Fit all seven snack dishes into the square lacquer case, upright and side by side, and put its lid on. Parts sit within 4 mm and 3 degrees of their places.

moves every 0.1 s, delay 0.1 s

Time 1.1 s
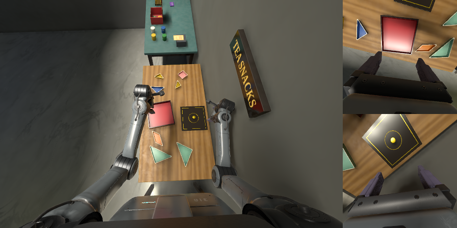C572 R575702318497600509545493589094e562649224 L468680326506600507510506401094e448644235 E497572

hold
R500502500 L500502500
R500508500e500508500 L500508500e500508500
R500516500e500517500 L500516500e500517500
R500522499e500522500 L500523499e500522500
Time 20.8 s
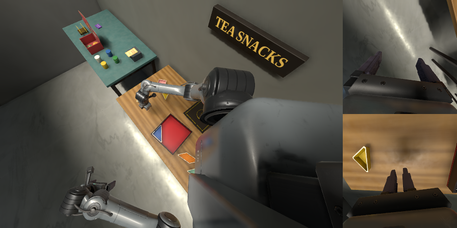C569 R451721347492599508571511431019e534643334 L413684216494600507600507494094e500649182 E417569

R476504543501517500500
R477506540501516500500
R481508534501514501500
R486508527501511501500
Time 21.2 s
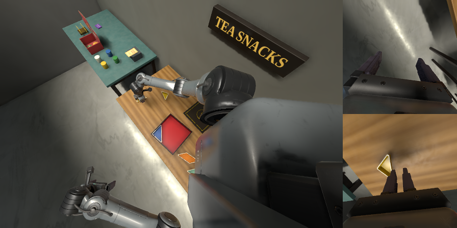C569 R441723365495599509551511415019e520638338 L413684216494600507600507494094e500649182 E417569

R492507516501507500500
R496505507
R498503502
R500501501500500500500
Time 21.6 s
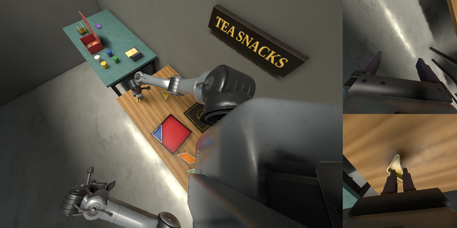C569 R438725372495599510543511411019e513634339 L413684216494600507600507494094e500649182 E417569

hold
R500500500
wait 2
R500508499
R499516499
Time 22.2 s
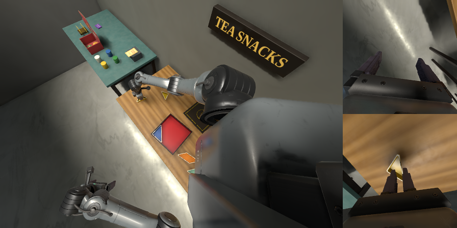C569 R438725372495599510543511411019e512634339 L413684216494600507600506494094e500649182 E417569

R498520499
R498520500
R499515501
R500509501
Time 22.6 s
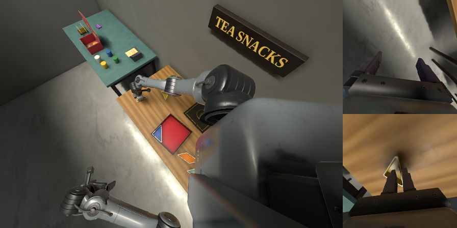C569 R437733372495599510543511411019e507633337 L413684216494600507600507494094e500649182 E417569

R500505500
hold
R500500500
R500500501500500500481
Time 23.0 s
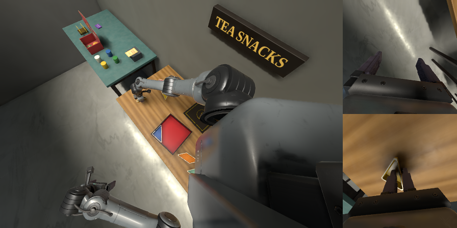C569 R437736372495599510543511411019e506633336 L413684216494600507600506494094e500649182 E417569

hold
hold
hold
hold
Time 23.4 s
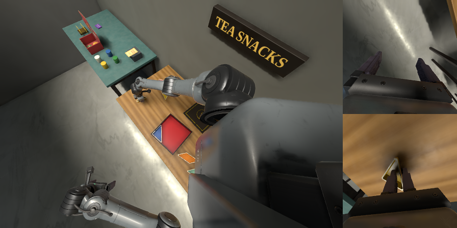C569 R437736372495599510543511411012e505632336 L413684216494600507600506494094e500649182 E417569

hold
hold
hold
R500492500
R500484499500499500500
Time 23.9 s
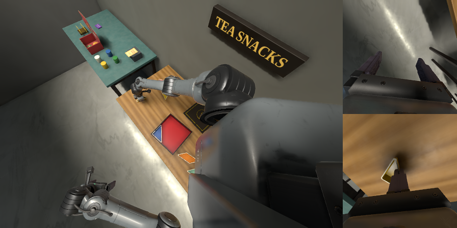C569 R437736372495599510543511411002e505632336 L413684216494600507600506494094e500649182 E417569

R502476498500497500500
R504471495500493500500
R509474491500485500500
R513481486500478500500
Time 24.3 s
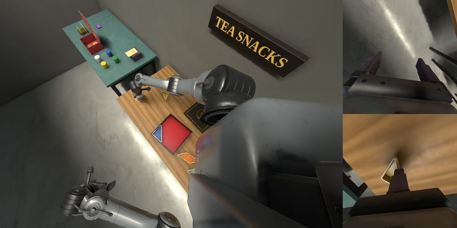C569 R438726370494599510548512413002e513634339 L413684216494600507600506494094e500649182 E417569

R516490481499472500500
R517497478499468500500
R518500477500466499500e523501506
R518500477500466499500
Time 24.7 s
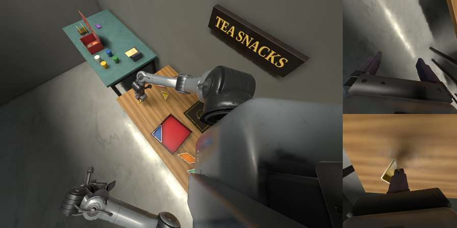C569 R444721363490599507579512439002e524635343 L413684216494600507600506494094e500649182 E417569

R518500476499466500500
R518500477499467500500
R519501477500467500500
R519500477500467500500
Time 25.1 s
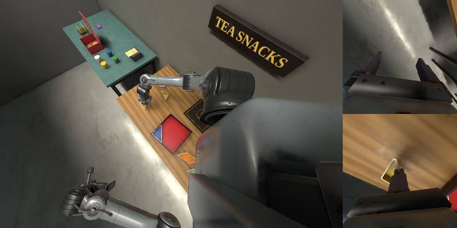C569 R452721353489599502598511486002e533634346 L413684216494600507600506494094e500649182 E417569

R519500478500467500500
R518500478499467500500e512493507
R519500477499466500500e510494506
R519500477500466500500
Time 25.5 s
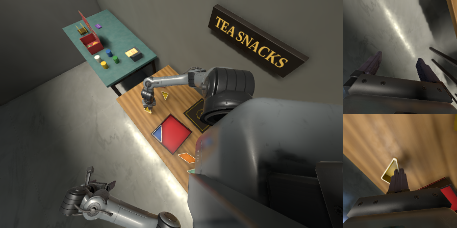C569 R461721343489599496592511536002e540631350 L413684216494600507600506494094e500649182 E417569

R519500478500467500500
R519500478500467500500
R520500478500467500500
R520500477499467500500
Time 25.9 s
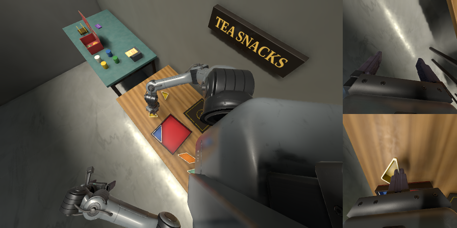C569 R469721333493599492562511578002e543628354 L413684216494600507600506494094e500649182 E417569

R519500478500466500500
R519500478500466500500e501498502
R519499478500467500500e500499500
R520500478500467499500
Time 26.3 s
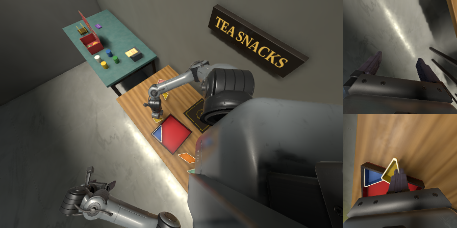C569 R478721323498599489516511598002e544625356 L413684216494600507600506494094e500649182 E417569

R519500478500467500500
R519500478500467500500
R520501479500467500500
R519502479499468500500
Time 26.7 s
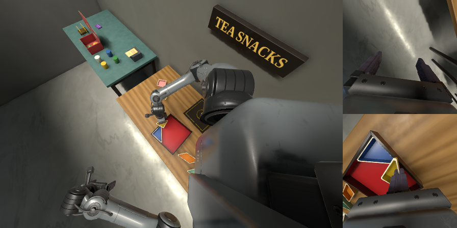C569 R487721313504599490466511593002e543625356 L413684216494600507600506494094e500649182 E417569

R516504482499472499500
R512505486500478499500
R508505492500486500500
R504504496500494500500
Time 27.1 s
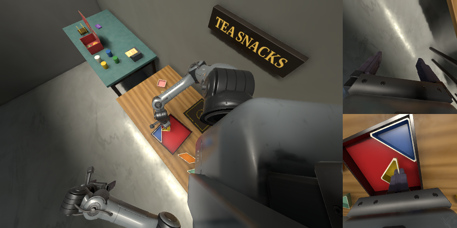C569 R494723305508599492430512571002e542626355 L413684216494600507600506494094e500649182 E417569

R502502499500498500500
hold
hold
hold
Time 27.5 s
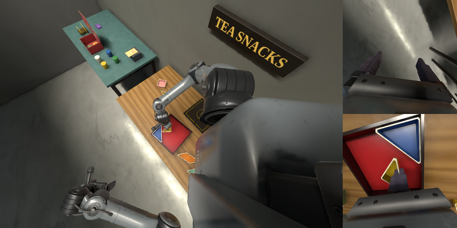C569 R495724304509599492426512566002e542627355 L413684216494600507600506494094e500649182 E417569

hold
R500504500
R501509500
R501513500
R500516500e504507494
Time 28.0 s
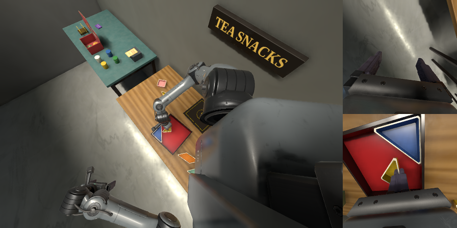C569 R495726304509599492426512566002e542627354 L413684216494600507600506494094e500649182 E417569

R499516499
R500515499
R500512501
R500509501
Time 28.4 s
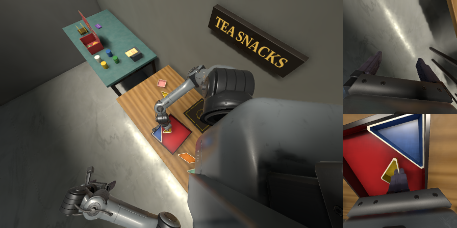C569 R495733304509599492426512566002e542630351 L413684216494600507600506494094e500649182 E417569

R500505500
hold
hold
R500500500
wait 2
